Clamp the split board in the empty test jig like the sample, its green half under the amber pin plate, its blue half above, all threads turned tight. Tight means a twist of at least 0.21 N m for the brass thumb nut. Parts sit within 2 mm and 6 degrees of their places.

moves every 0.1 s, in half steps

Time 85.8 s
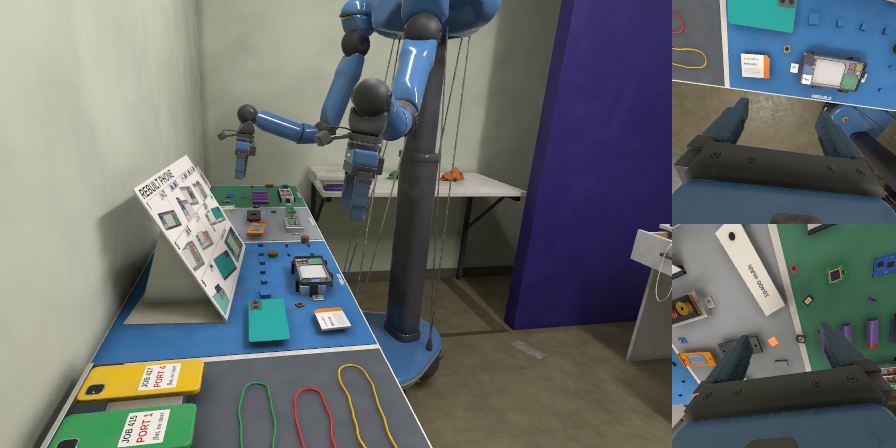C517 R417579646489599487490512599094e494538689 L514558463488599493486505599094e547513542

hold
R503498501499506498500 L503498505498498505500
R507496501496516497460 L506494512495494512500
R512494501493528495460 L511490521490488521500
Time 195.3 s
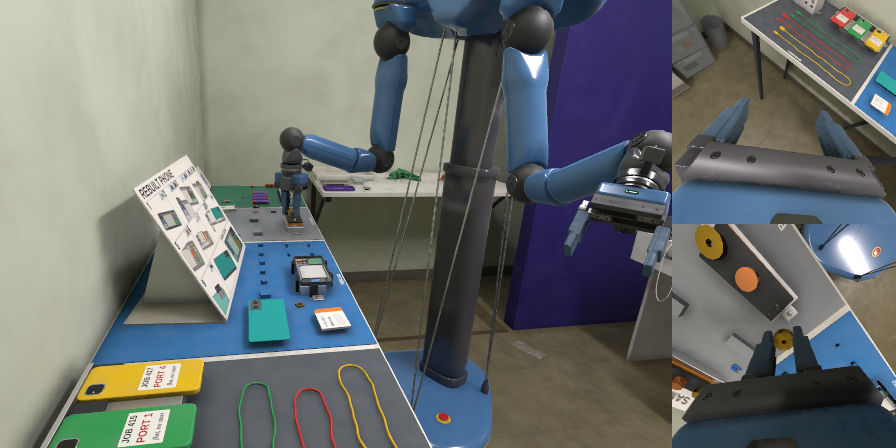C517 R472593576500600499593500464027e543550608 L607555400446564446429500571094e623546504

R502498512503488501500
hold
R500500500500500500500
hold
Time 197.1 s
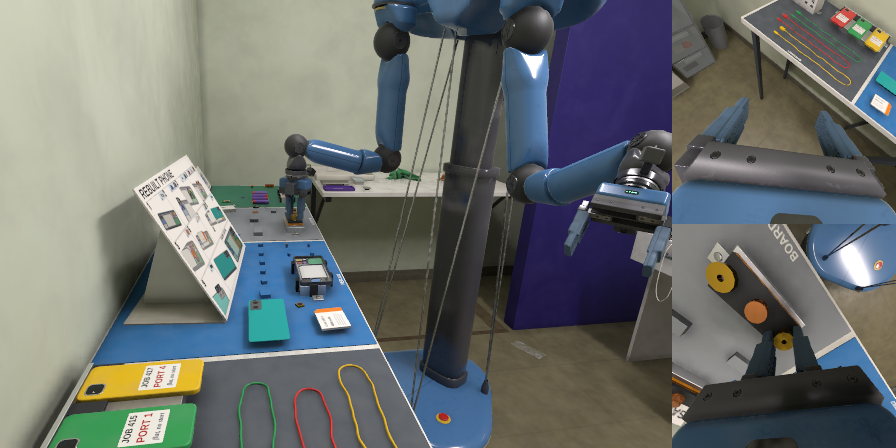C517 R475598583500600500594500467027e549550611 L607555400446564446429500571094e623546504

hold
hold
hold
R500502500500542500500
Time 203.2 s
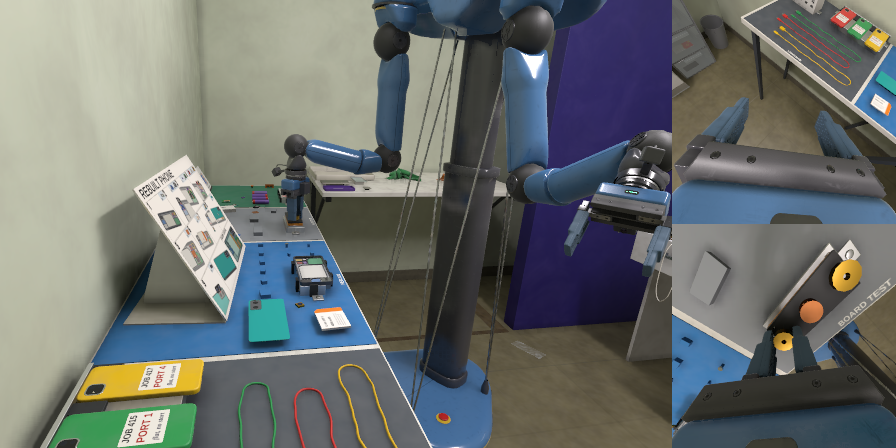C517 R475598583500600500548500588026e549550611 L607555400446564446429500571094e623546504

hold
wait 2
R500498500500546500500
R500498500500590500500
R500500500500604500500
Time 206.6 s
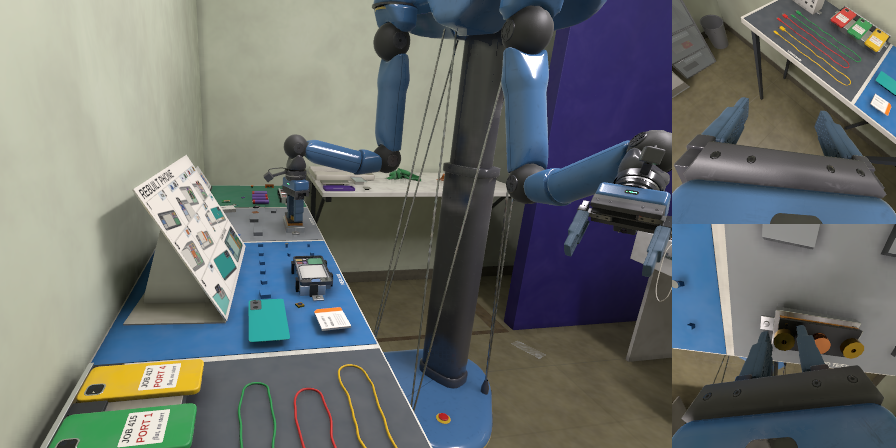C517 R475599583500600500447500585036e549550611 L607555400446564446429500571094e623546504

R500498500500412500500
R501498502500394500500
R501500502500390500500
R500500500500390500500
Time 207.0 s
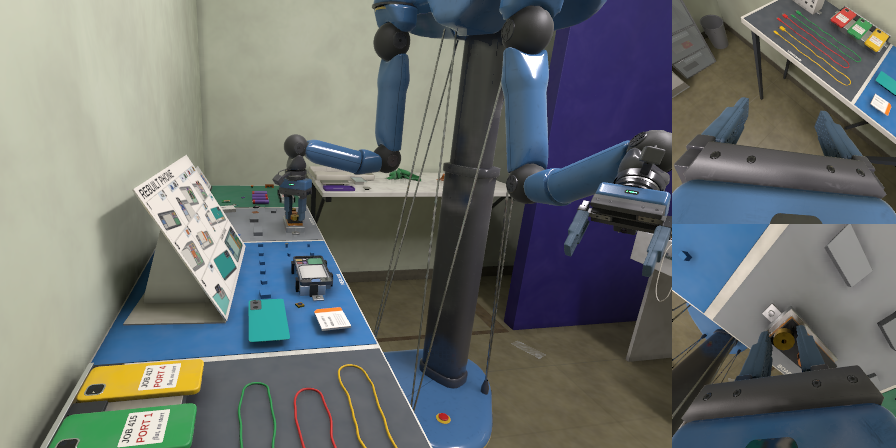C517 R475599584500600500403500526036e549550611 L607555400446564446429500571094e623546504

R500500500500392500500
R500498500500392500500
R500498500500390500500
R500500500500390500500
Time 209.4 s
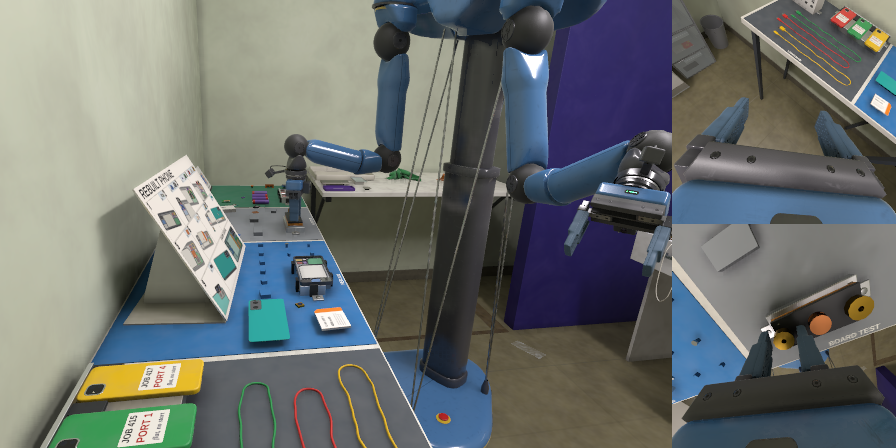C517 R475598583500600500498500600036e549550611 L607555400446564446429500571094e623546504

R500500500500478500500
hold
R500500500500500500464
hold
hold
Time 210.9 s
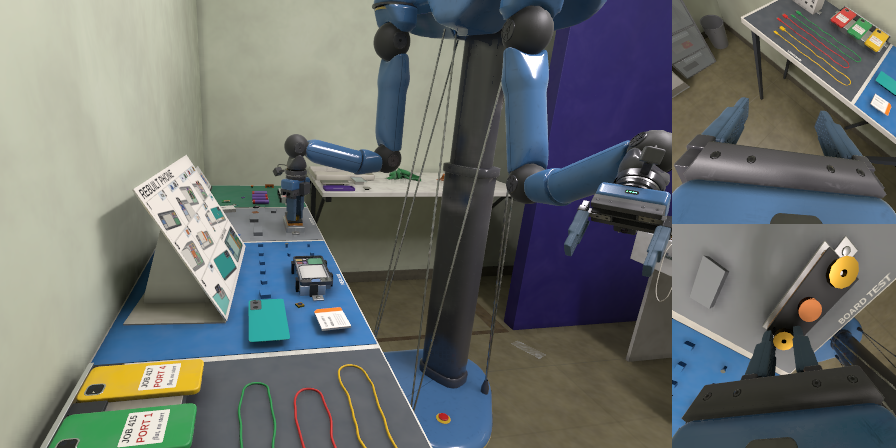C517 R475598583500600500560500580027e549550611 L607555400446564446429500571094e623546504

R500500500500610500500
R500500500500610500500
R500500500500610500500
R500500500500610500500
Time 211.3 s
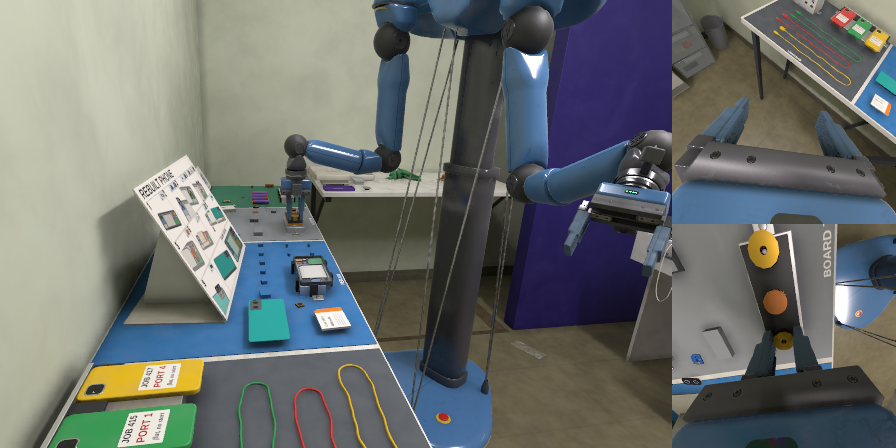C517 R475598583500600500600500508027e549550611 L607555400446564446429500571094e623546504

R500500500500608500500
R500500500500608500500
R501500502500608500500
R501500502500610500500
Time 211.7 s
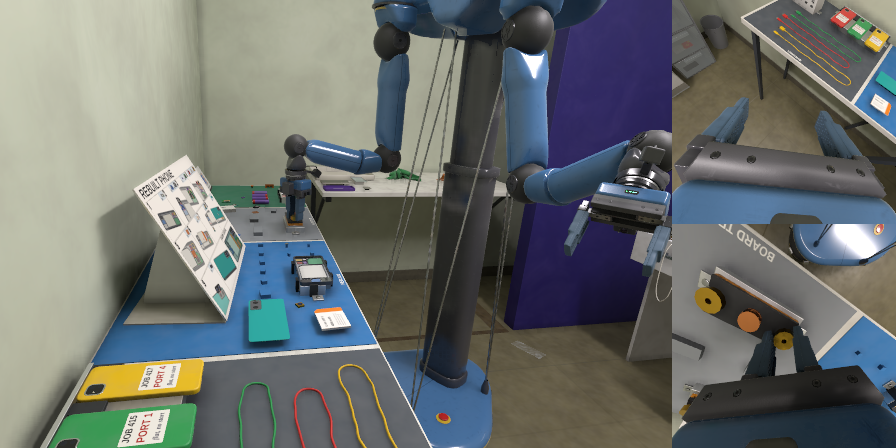C517 R475598583500600500574500432027e549550611 L607555400446564446429500571094e623546504

R500500500500610500500
R500500500500608500500
R500500500500608500500
R500500500500610500500
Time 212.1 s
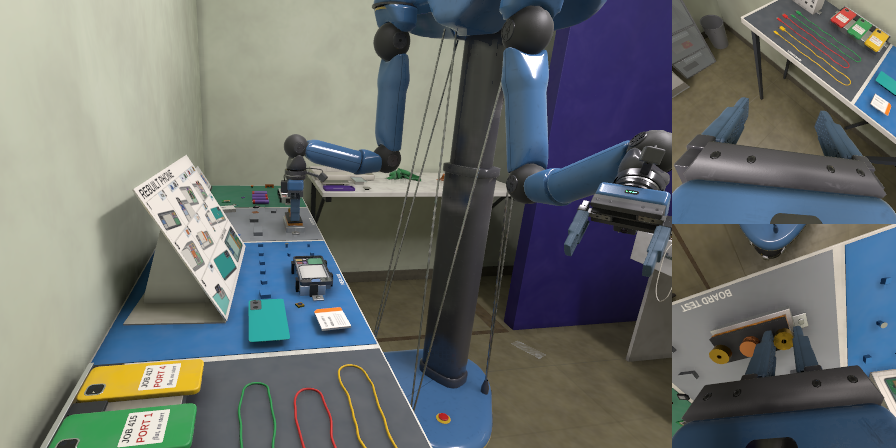C517 R475598583500600500499500400027e549550611 L607555400446564446429500571094e623546504

R500500500500610500500
R500500500500610500500
R500500500500608500500
R500500500500608500500
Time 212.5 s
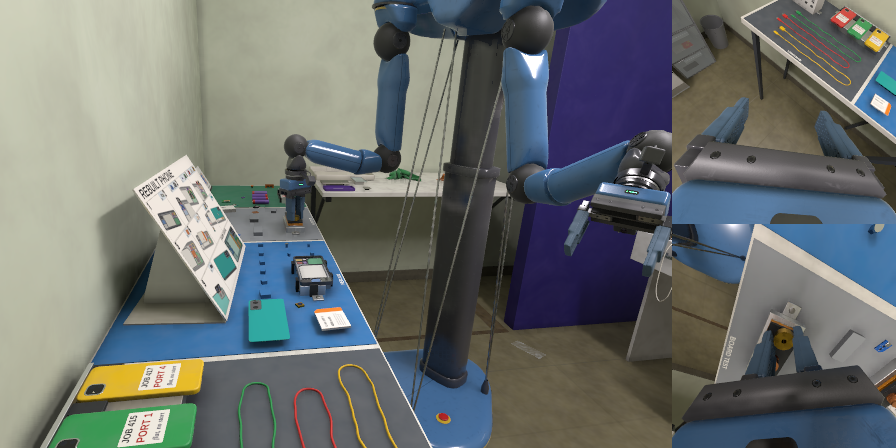C517 R475598583500600500425500434027e549550611 L607555400446564446429500571094e623546504

R500500500500610500500
R500500500500610500500
R500500500500610500500
R500500500500610500500
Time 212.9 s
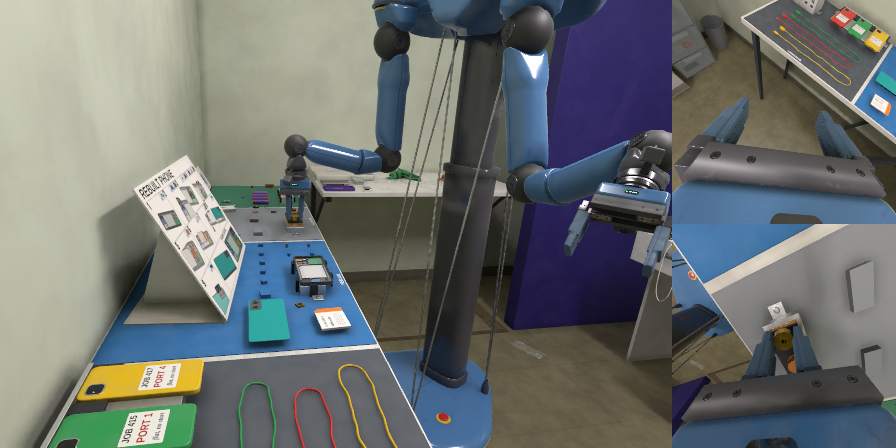C517 R475598583500600500401500512027e549550611 L607555400446564446429500571094e623546504

R500500500500608500500
R500500500500608500500
R500500500500602500510
R500500500500564500509
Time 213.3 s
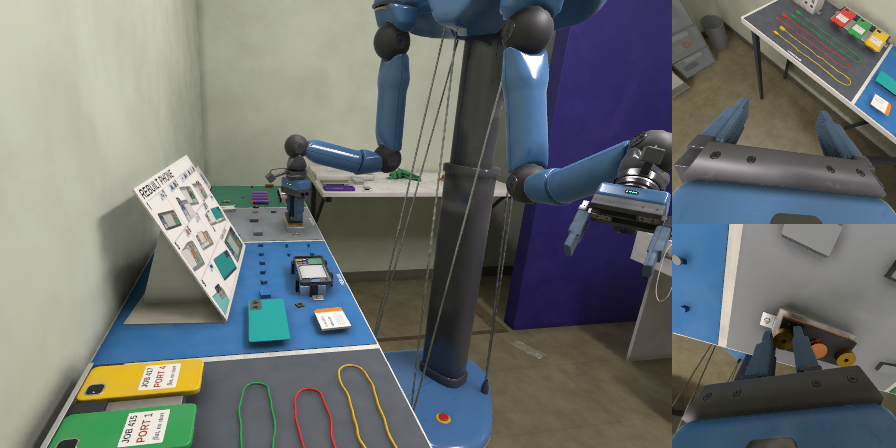C517 R475599583500600500440500580027e549550611 L607555400446564446429500571094e623546504

hold
hold
R500500500500492500500
R500500500500456500500
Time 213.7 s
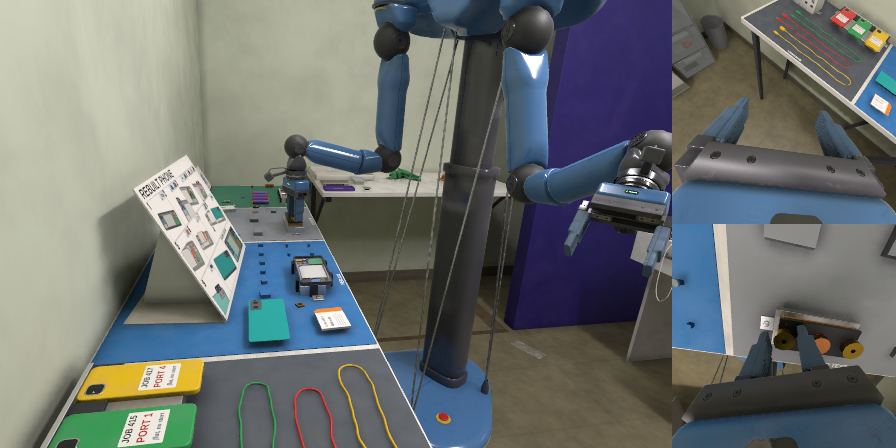C517 R475599583500600500446500584037e549550611 L607555400446564446429500571094e623546504

R500500500500416500500
R500498500500398500500
R501498502500396500500
R501500502500396500500
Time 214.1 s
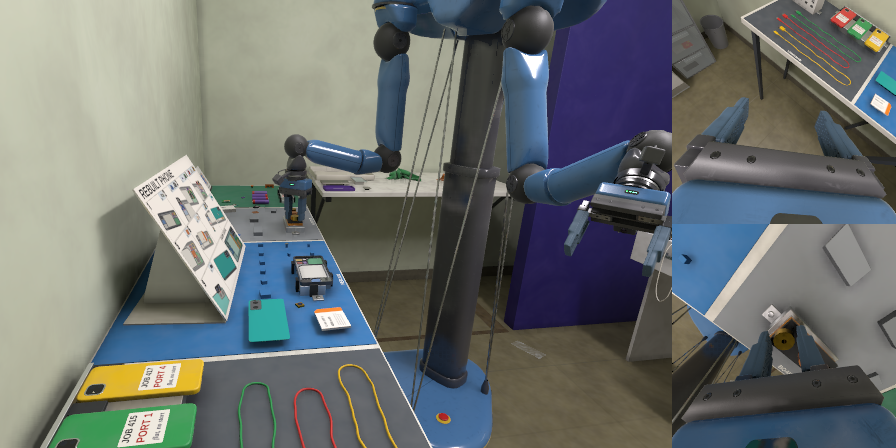C517 R475598583500600500404500529036e549550611 L607555400446564446429500571094e623546504

R500500500500394500500
R500500500500394500500
R500500500500394500500
R500500500502396499500
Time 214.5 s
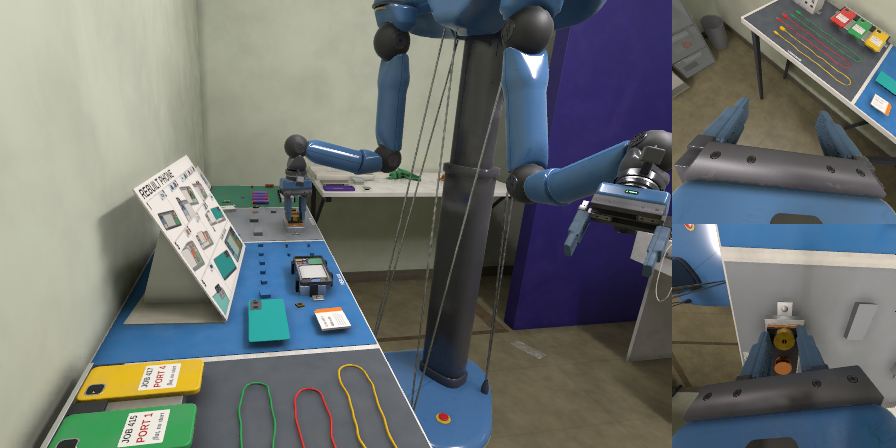C517 R475599584500600500413500450036e550550611 L607555400446564446429500571094e623546504

R500500500502396499500
R500498500500394500500
R500498500500394500500
R500500500500396500500
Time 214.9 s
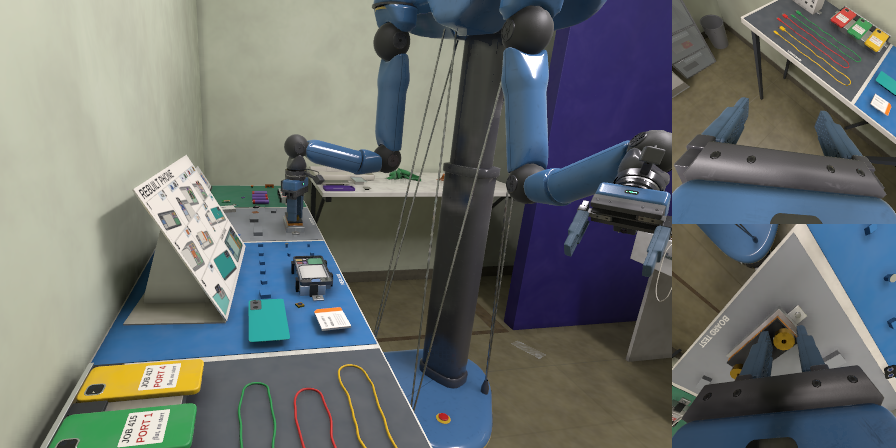C517 R475598583500600500476500403036e549550611 L607555400446564446429500571094e623546504

R500500500500396500500
R501500502500396500500
R500500500500394500500
R500500500500394500500
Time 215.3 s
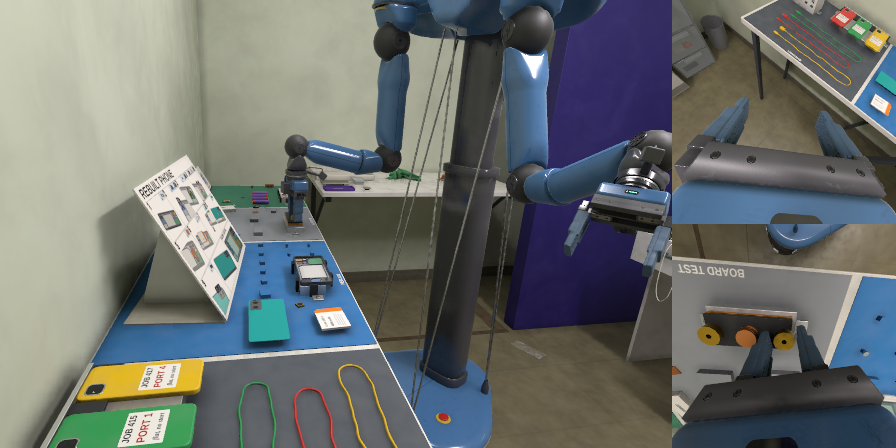C517 R475599583500600500553500415036e550550611 L607555400446564446429500571094e623546504

R500500500500396500500
R500500500500396500500
R500498500500394500500
R500498500500394500500
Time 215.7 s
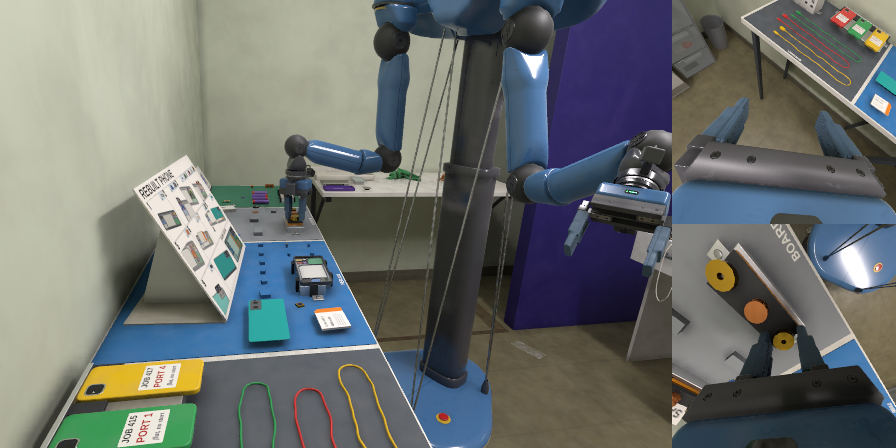C517 R475599583500600500598500479036e550550611 L607555400446564446429500571094e623546504

R500500500500396500500
R500500500500396500500
R500500500500394500500
R500500500500394500500
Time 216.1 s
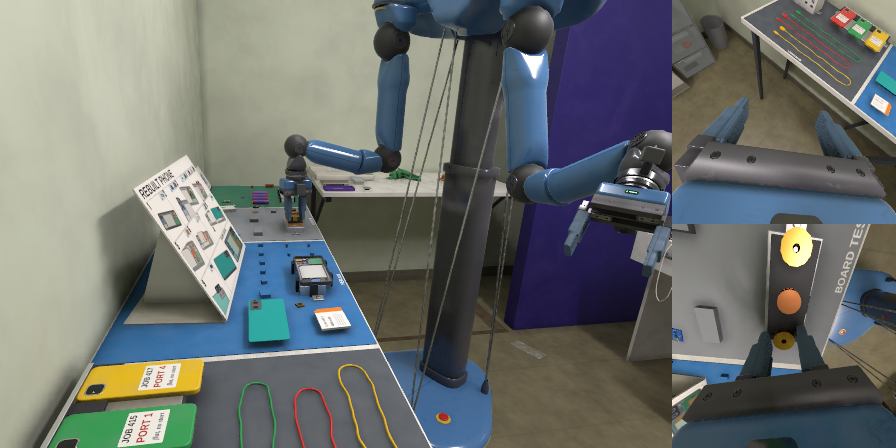C517 R475599583500600500583500556036e549550611 L607555400446564446429500571094e623546504

R500500500500402500500
R500498500500440500500
R501498502500480500500
hold
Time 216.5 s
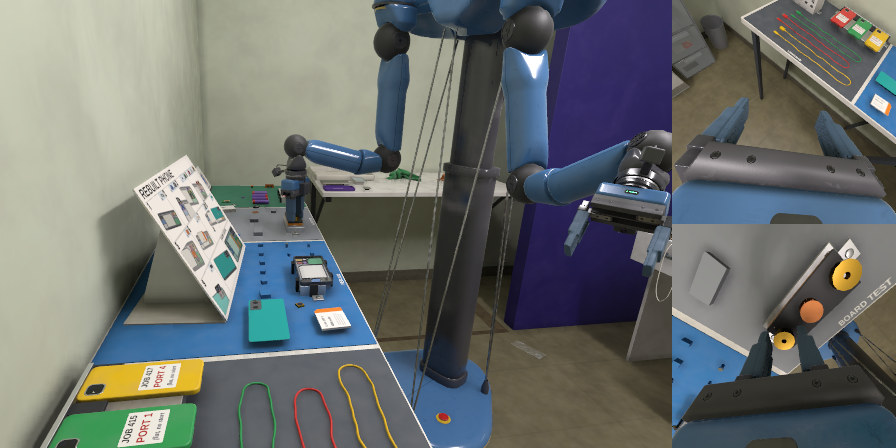C517 R475598583500600500548500588036e549550611 L607555400446564446429500571094e623546504

R500500500500500500464
hold
hold
hold
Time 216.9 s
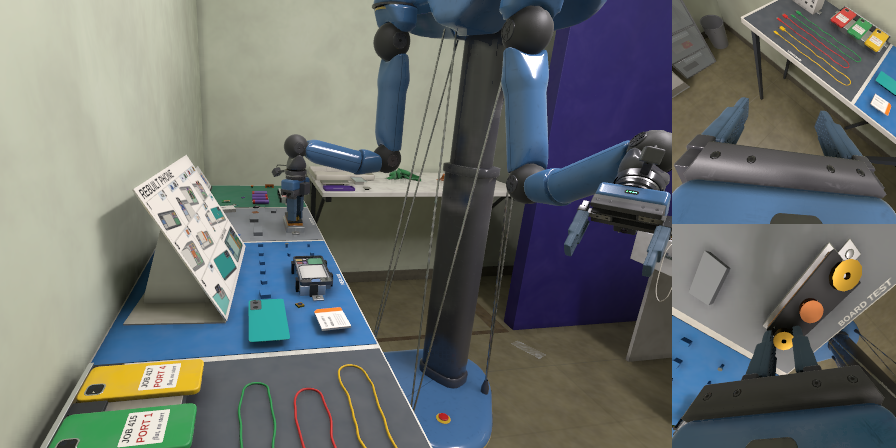C517 R475598583500600500548500588026e549550611 L607555400446564446429500571094e623546504

hold
hold
R500500500500546500500
R500500500501590502500
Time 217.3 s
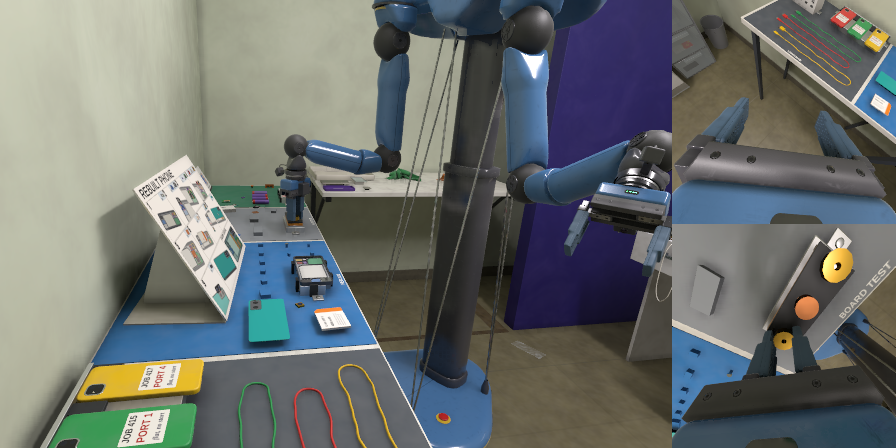C517 R475599583500600500568500574026e549550611 L607555400446564446429500571094e623546504

R500500500501604502500
R500500500500604500500
R501500502500604500500
R501500502500606500500
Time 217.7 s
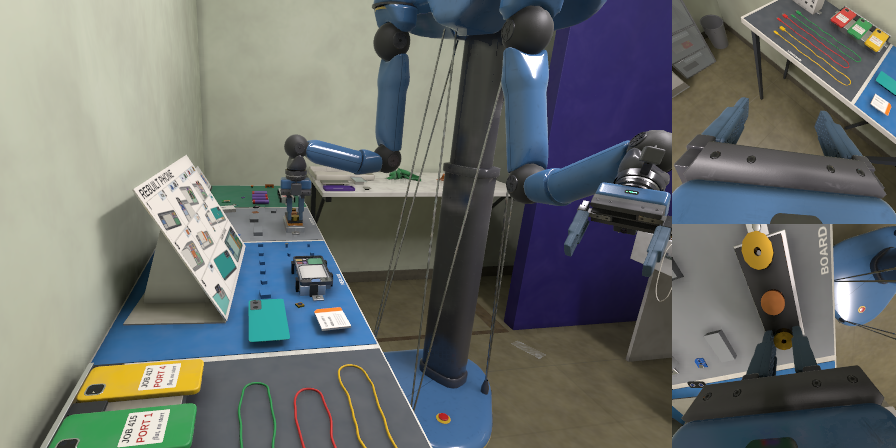C517 R475599583500600500600500503025e549550611 L607555400446564446429500571094e623546504

R501500502500606500500
R501500502500606500500
R501500502500606500500
R501500502500606500500
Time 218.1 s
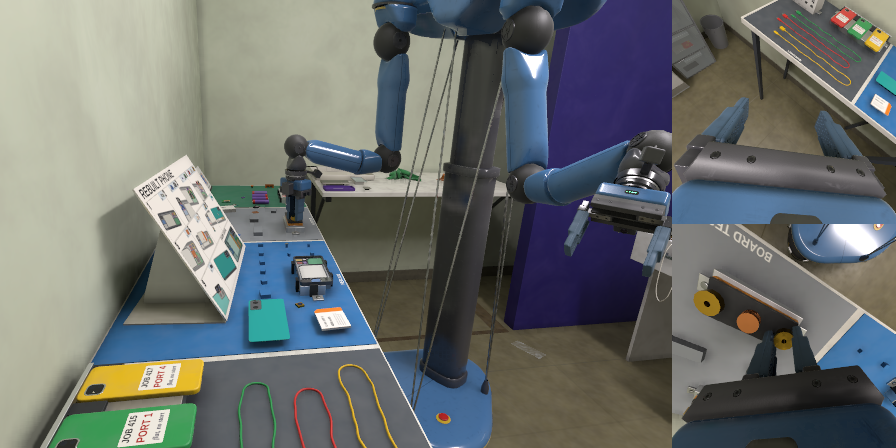C517 R475599583500600500571500430025e549550611 L607555400446564446429500571094e623546504

R501500502500604500500
R501500502500604500500
R501500502500606500500
R501500502500606500500
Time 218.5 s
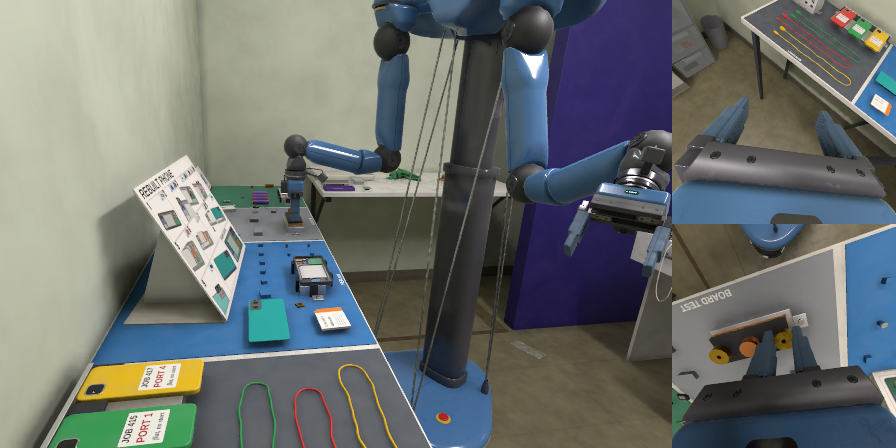C517 R475599583500600500499500400025e549550611 L607555400446564446429500571094e623546504

R501500502500606500500
R500500500500606500500
R500500500500606500500
R500500500500604500500
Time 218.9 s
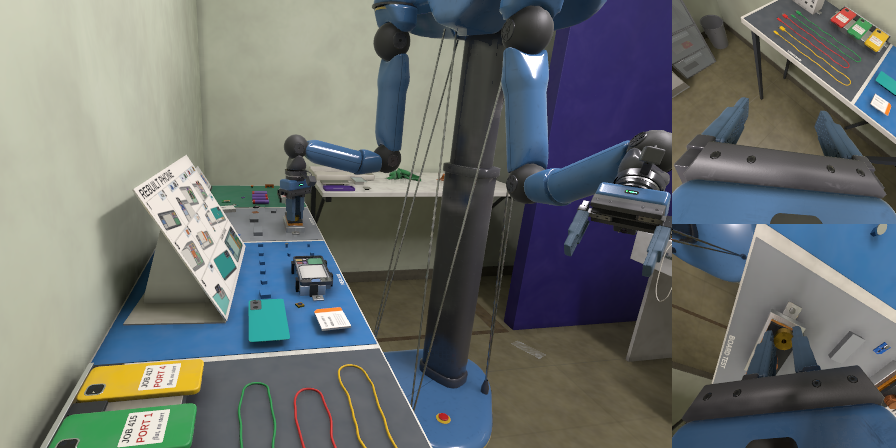C517 R475599583500600500427500432025e549550611 L607555400446564446429500571094e623546504

R500500500500604500500
R500500500500606500500
R500500500500606500500
R500500500500604500500
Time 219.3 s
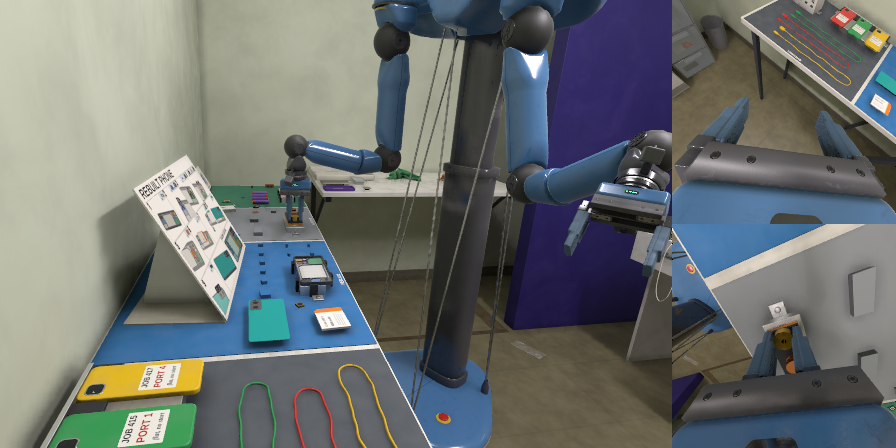C517 R475599584500600500400500505025e549550611 L607555400446564446429500571094e623546504

R500500500500604500500
R500500500500606500500
R500502500500606500500
R500502500500598500511
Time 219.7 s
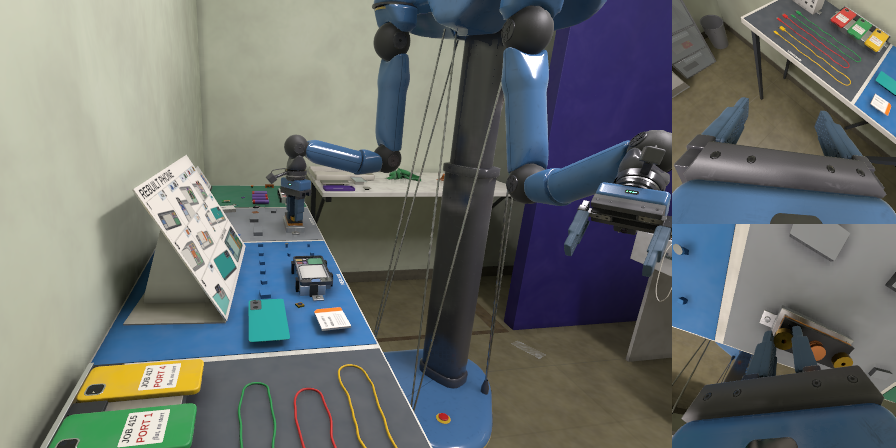C517 R475599583500600500434500575025e549550611 L607555400446564446429500571094e623546504

R500502500500560500500
R500500500500520500500
R500500500
R500500500500492500500
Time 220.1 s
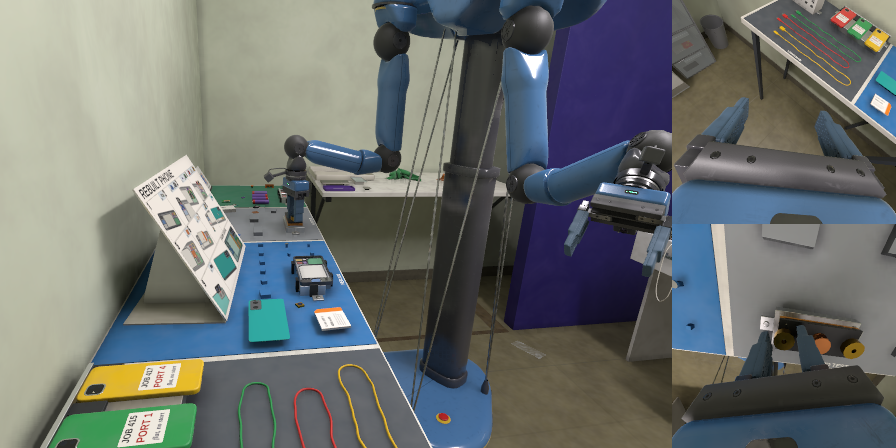C517 R475599583500600500448500585036e549550611 L607555400446564446429500571094e623546504

R500500500500456500500
R500498500500416500500
R500498500500398500500
R500500500500396500500
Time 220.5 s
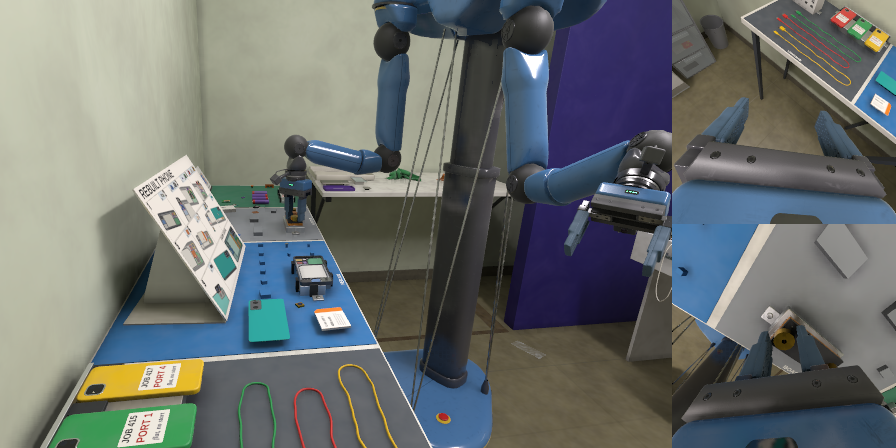C517 R475599583500600500408500539036e549550611 L607555400446564446429500571094e623546504

R500500500500396500500
R501500502500396500500
R501500502500396500500
R500500500500396500500
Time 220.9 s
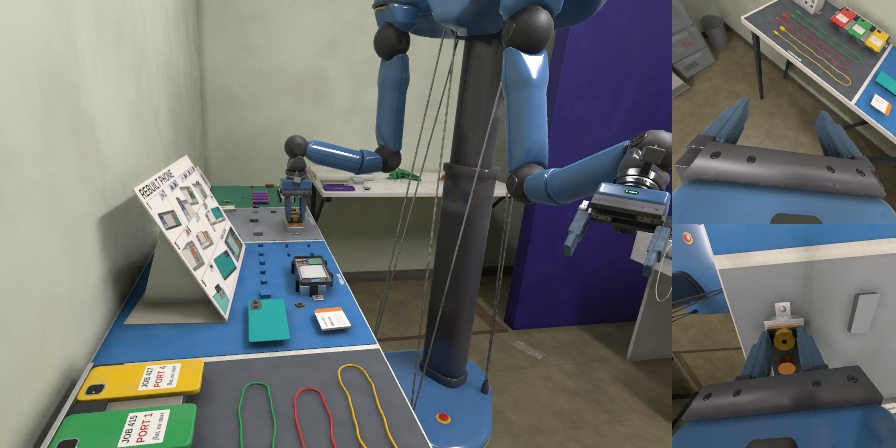C517 R475599584500600500408500461036e550550611 L607555400446564446429500571094e623546504

R500500500500396500500
R500500500500396500500
R500500500500396500500
R500498500500396500500
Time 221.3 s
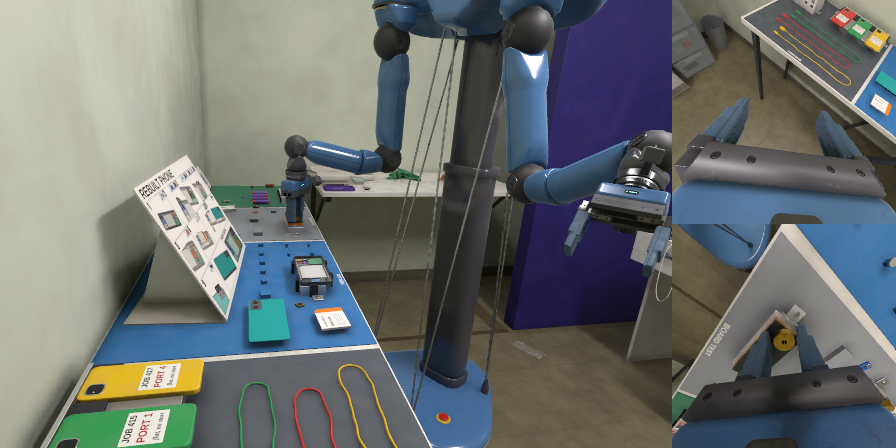C517 R475599583500600500464500407036e550550611 L607555400446564446429500571094e623546504

R500498500500396500500
R500500500500396500500
R500500500500396500500
R500500500500396500500
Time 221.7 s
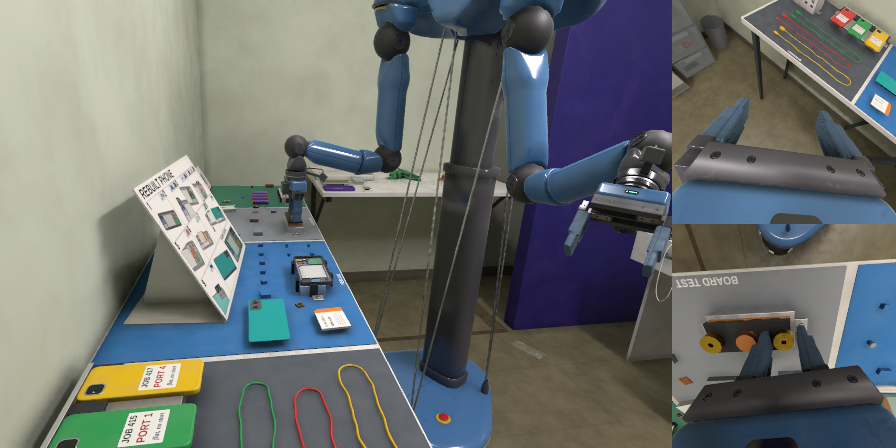C517 R475599583500600500541500409036e550550611 L607555400446564446429500571094e623546504

R500500500500396500500
R498500501500396500500
R498498501500396500500
R500498500500396500500
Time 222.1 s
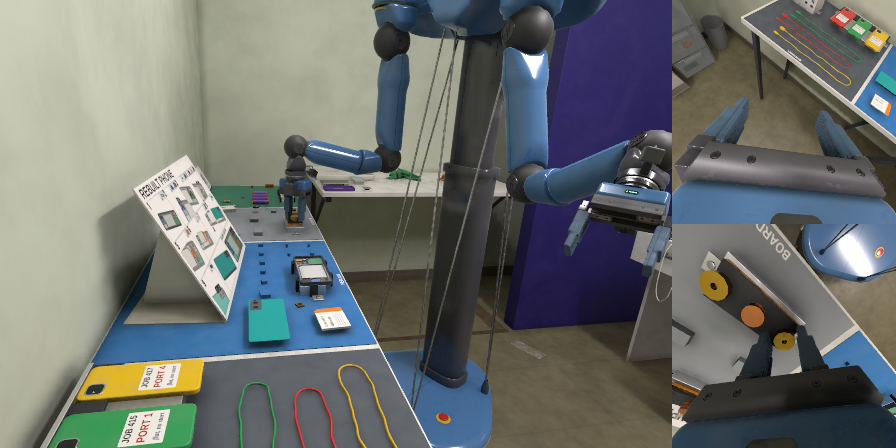C517 R475599583500600500594500466036e549550611 L607555400446564446429500571094e623546504

R500500500501396502500
R500500500501396502500
R503500501500396500500
R500500500500396500500
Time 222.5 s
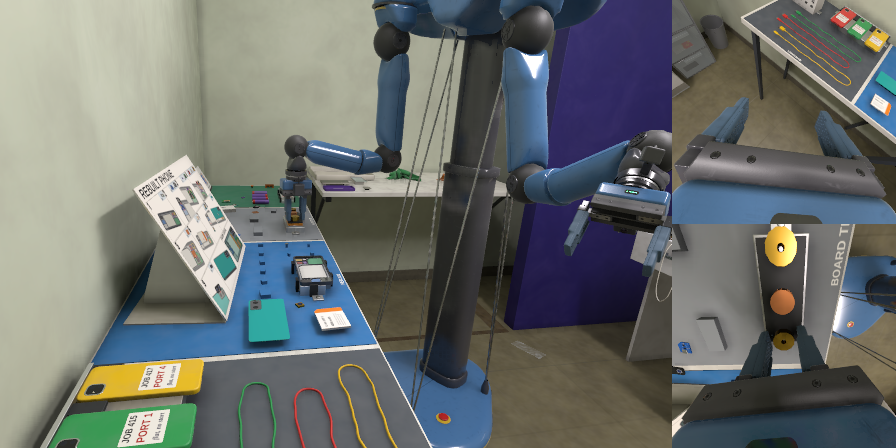C517 R475599583500600500590500544036e550550611 L607555400446564446429500571094e623546504

R500500500500396500500
R500500500500396500500
R500500500500396500500
R500498500500404500500
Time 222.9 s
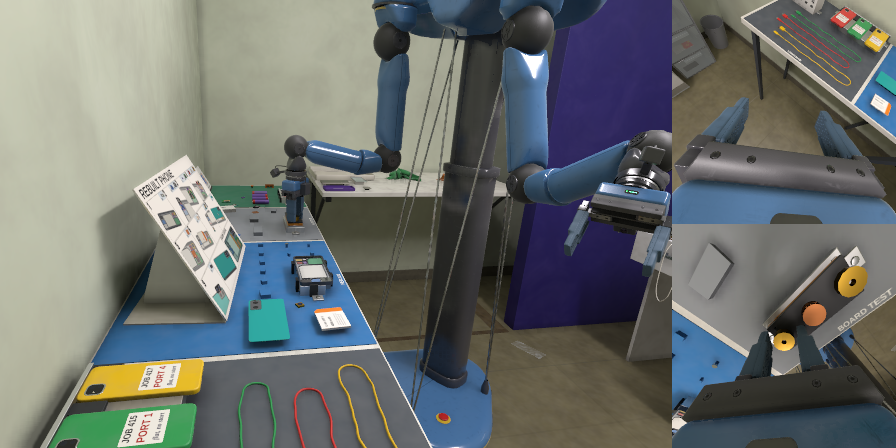C517 R475599583500600500532500595036e549550611 L607555400446564446429500571094e623546504

R500498500500440500500
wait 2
R501500502500500500464
hold
R500500500
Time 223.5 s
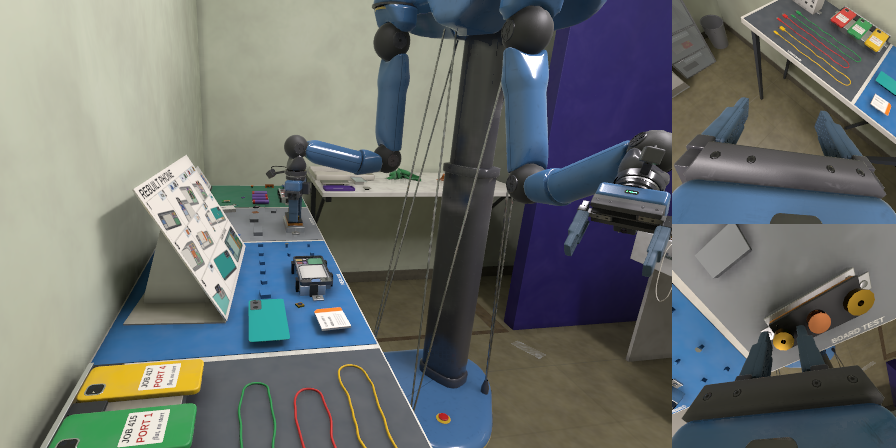C517 R475599584500600500515500599036e549550611 L607555400446564446429500571094e623546504

hold
hold
hold
hold
hold
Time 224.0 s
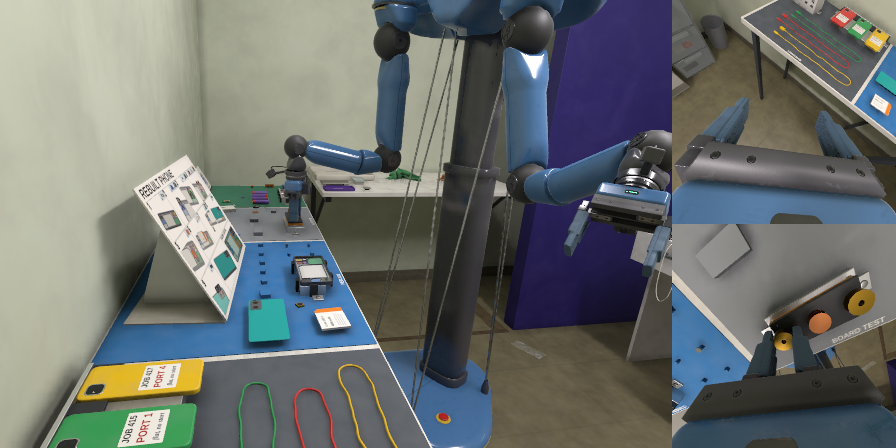C517 R475599583500600500515500599026e549550611 L607555400446564446429500571094e623546504

R500500500500544500500
R500500500500588500500
R500500500500602500500
R500500500500604500500
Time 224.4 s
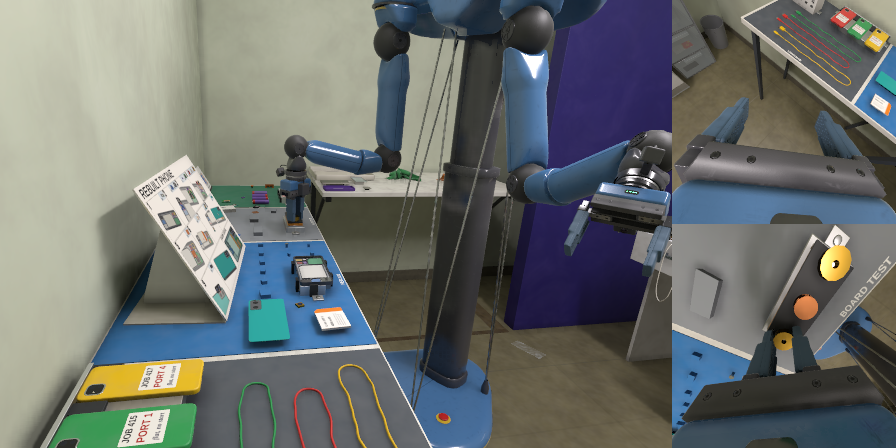C517 R475599583500600500570500571025e549550611 L607555400446564446429500571094e623546504

R500500500500604500500
R500500500500602500500
R500500500500604500500
R500500500500604500500
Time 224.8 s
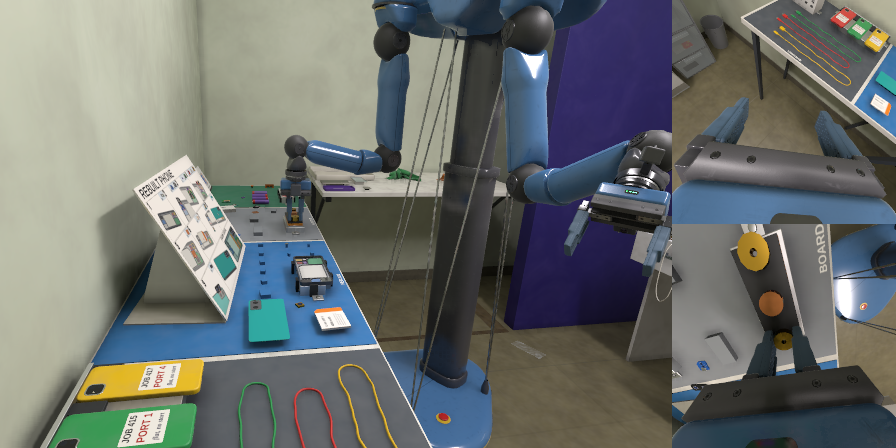C517 R475599583500600500600500500025e549550611 L607555400446564446429500571094e623546504

R501500502500604500500
R501500502500602500500
R501500502500602500500
R500500500500604500500
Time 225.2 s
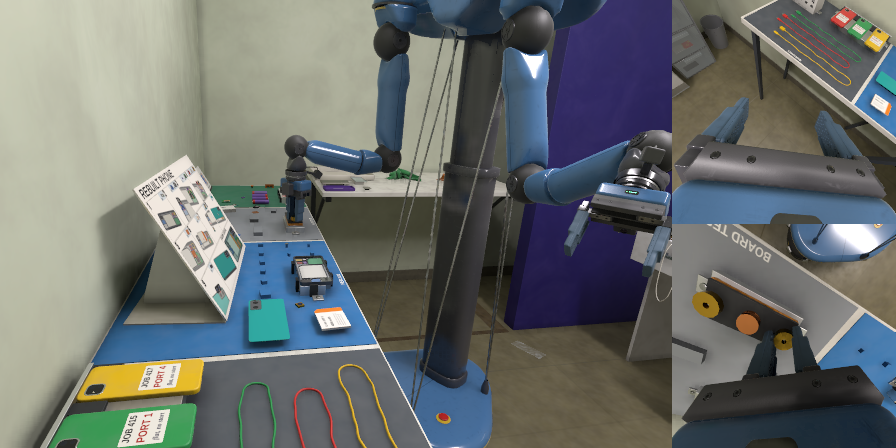C517 R475599583500600500570500429025e550550611 L607555400446564446429500571094e623546504

R500500500500604500500
R500500500500604500500
R501500502500604500500
R501500502500604500500
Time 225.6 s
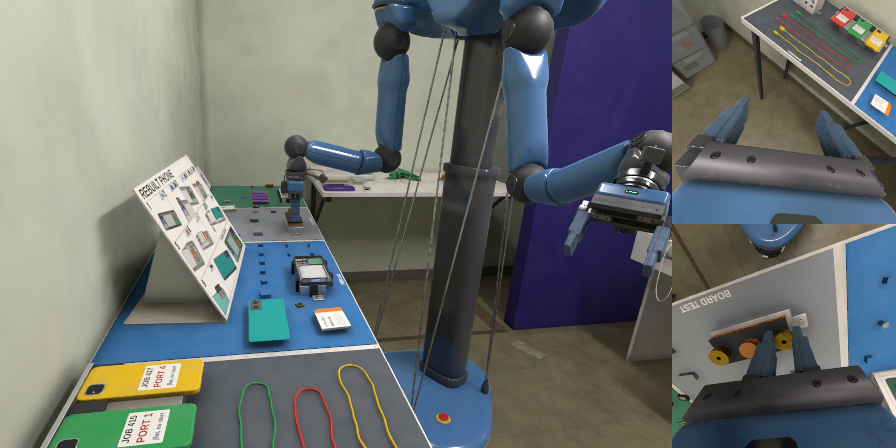C517 R475599583500600500508500400025e549550611 L607555400446564446429500571094e623546504

R501500502500604500500
R500500500500602500500
R500500500500602500500
R500500500500604500500
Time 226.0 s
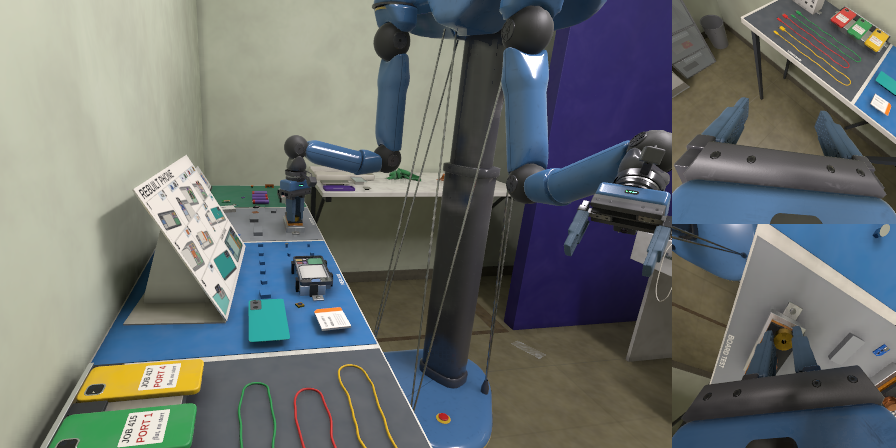C517 R475599583500600500428500431025e549550611 L607555400446564446429500571094e623546504

R500500500500604500500
R500500500500604500500
R500500500500602500500
R500500500500600500500
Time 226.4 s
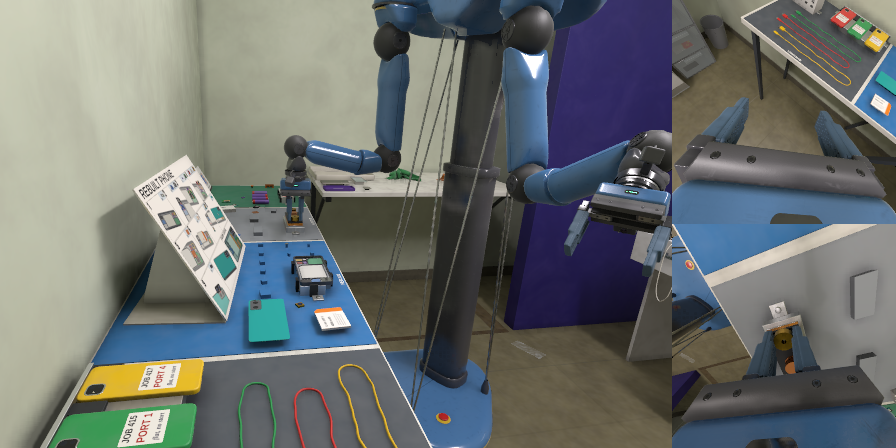C517 R475599583500600500400500502025e549550611 L607555400446564446429500571094e623546504

R500500500500588500500
R500500500500570500500
R500500500500556500500
R500500500500546500500
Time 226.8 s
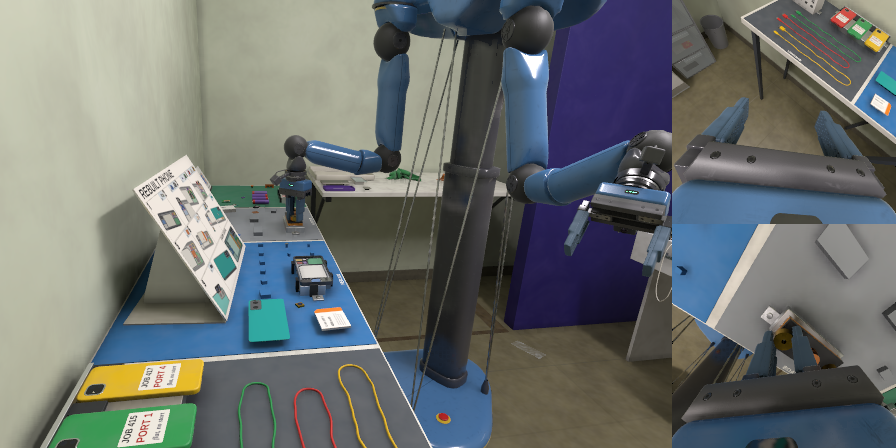C517 R475599583500600500414500551025e549550611 L607555400446564446429500571094e623546504

R500500500500528500500
hold
hold
R500500500500528500500
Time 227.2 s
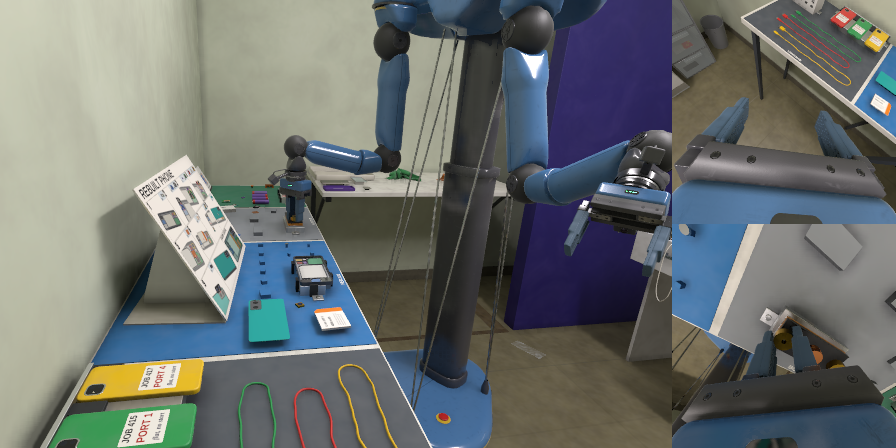C517 R475599583500600500420500560025e549550611 L607555400446564446429500571094e623546504

R500500500500550500500
R500500500500536500500
R500500500500514500500
hold
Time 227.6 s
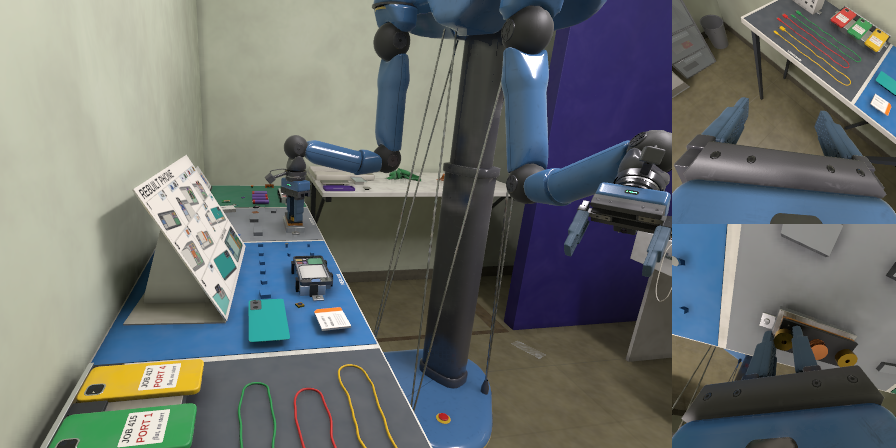C517 R475599583500600500434500575026e549550611 L607555400446564446429500571094e623546504

hold
R500500500500518500500
R500500500500530500500
R501500502500522500500
